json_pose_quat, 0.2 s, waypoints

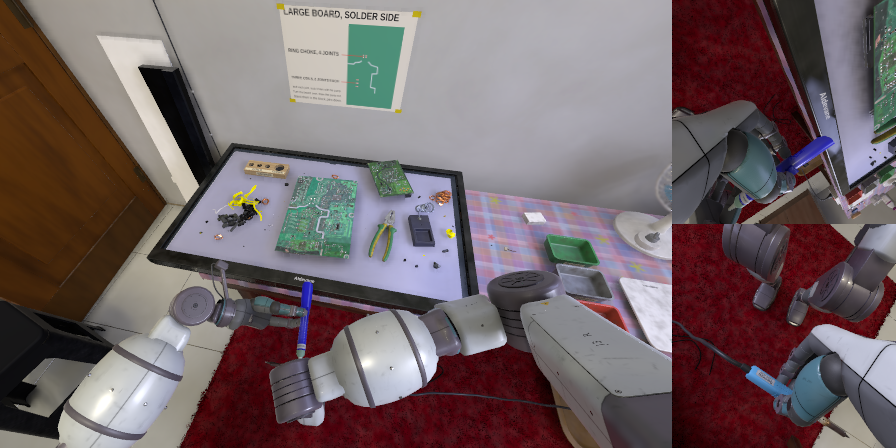R 346 42 525, 65 -10 -76, -75 11 -65, 13, tips 20 42 152, 29 75 154, 6 76 154. L 472 90 645, -6 -100 0, -13 1 99, 18, tips 21 -41 153, 30 -82 154, 6 -77 154. Base. Head 0 52. Camera 229 0 1323, 62 0 -78, 0 -100 0
{"right": {"position": [0.346, 0.042, 0.525], "rotation": [0.226, -0.611, 0.711, -0.265], "gripper": 0.013, "thumb": [0.020, 0.042, 0.152], "index": [0.029, 0.075, 0.154], "middle": [0.006, 0.076, 0.154]}, "left": {"position": [0.472, 0.090, 0.645], "rotation": [0.708, 0.702, -0.066, 0.025], "gripper": 0.018, "thumb": [0.021, -0.041, 0.153], "index": [0.030, -0.082, 0.154], "middle": [0.006, -0.077, 0.154]}, "base": [0.000, 0.000, 0.000], "head": [-0.001, 0.902]}

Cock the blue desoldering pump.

{"right": {"position": [0.370, 0.041, 0.520], "rotation": [0.228, -0.613, 0.710, -0.261], "gripper": 0.000, "thumb": [0.022, 0.070, 0.142], "index": [0.029, 0.056, 0.147], "middle": [0.006, 0.065, 0.150]}, "left": {"position": [0.467, 0.074, 0.624], "rotation": [0.707, 0.703, -0.067, 0.024], "gripper": 0.004, "thumb": [0.020, -0.052, 0.149], "index": [0.030, -0.075, 0.152], "middle": [0.006, -0.070, 0.152]}}
